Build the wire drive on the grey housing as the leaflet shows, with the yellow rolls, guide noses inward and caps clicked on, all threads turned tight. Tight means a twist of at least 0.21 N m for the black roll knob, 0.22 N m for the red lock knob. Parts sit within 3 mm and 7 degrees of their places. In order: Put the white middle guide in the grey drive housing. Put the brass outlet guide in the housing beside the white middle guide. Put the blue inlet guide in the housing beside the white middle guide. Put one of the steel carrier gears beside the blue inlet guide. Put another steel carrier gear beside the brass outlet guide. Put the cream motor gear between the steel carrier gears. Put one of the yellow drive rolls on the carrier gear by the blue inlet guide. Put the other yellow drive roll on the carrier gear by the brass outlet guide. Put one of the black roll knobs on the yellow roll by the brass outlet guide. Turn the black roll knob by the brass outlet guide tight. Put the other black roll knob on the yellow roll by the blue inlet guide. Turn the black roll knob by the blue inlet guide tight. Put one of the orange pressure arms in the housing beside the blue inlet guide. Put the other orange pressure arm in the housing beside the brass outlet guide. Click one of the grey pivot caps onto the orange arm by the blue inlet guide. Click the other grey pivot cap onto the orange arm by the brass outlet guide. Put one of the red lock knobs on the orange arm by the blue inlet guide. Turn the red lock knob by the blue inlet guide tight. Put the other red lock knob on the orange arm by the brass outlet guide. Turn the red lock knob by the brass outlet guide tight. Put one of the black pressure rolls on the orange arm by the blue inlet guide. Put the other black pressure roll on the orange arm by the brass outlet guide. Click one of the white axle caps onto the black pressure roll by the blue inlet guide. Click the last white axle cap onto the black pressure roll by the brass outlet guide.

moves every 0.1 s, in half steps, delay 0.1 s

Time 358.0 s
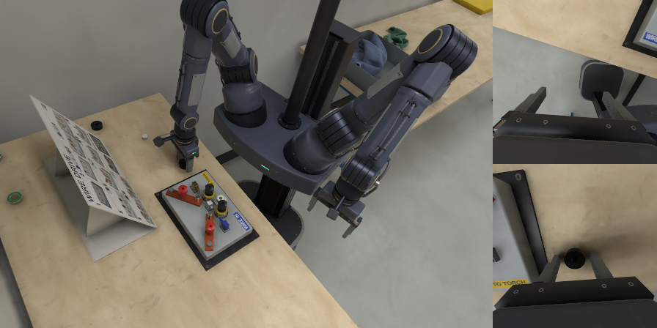C550 R477737438500600500441500581058e488601446 L586705371500600500425500566110e618587412

hold
hold
hold
hold
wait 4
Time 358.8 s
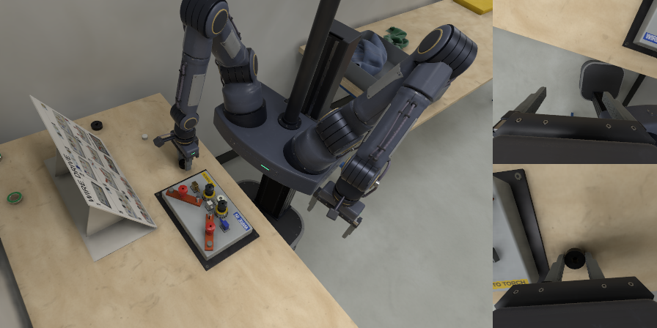C550 R477737438500600500441500581039e488601446 L586705371500600500425500566110e618587412

R499482502
R500462500
R506432491
R511410480
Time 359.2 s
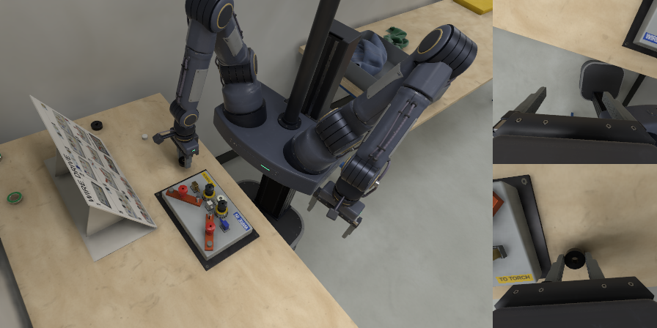C550 R477732438500600500441500581039e491598448 L586705371500600500425500566110e618587412

R522406454
R533416428
R544442404
R552458389500498500500
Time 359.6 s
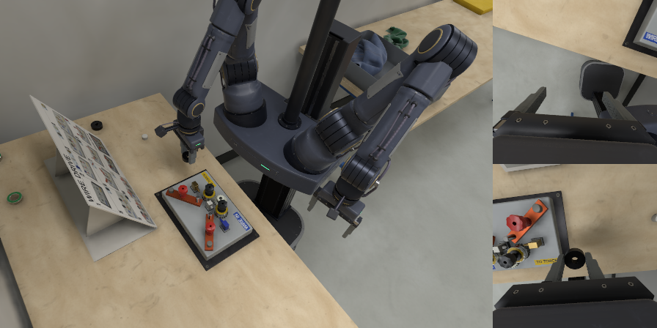C550 R482714426500600500441500581039e508589457 L586705371500600500425500566110e618587411

R555472384e558522459
R557472378e555528454
R556474382498498499500e547532454
R553476386
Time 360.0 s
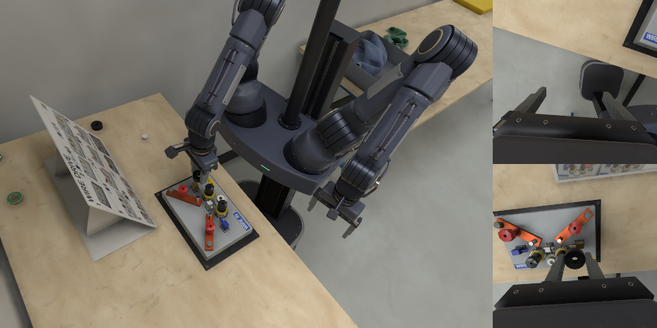C550 R493708402500600500441500581039e521593450 L586705371500600500425500566110e618587412

R546492402
R538510419
R523538450
R510554478
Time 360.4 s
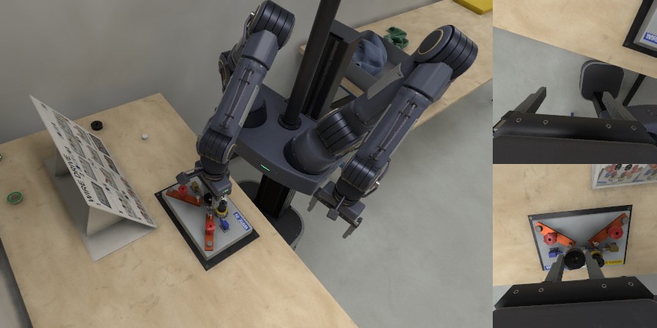C550 R502708382500600500440500580039e527601440 L586705371500600500425500566110e619587412

R502550494
R500532500500498500500
R499514504
R499504504
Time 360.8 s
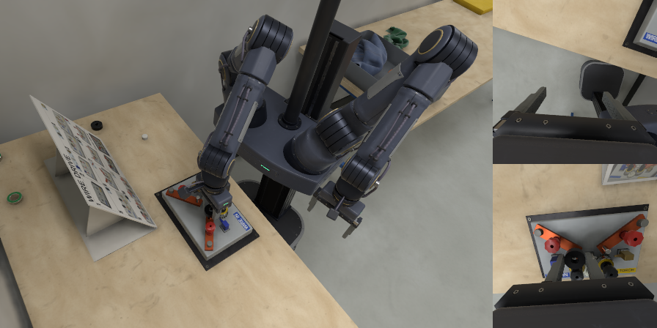C550 R503717380500600500440500580039e527606434 L586705371500600500425500566110e619587412

hold
hold
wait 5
R499500502
R499504504
